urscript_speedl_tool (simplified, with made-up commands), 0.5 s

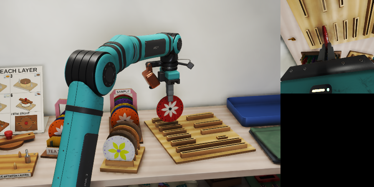R 102 567 1614, 1 100 0, 27 0 -96, 5. Camera 716, -1 32 95, 100 3 0

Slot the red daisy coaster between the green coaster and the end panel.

speedl(in_tool([-0.082, -0.028, -0.184, 0.00, 0.00, 0.11]), a=5)
rq_move(255)
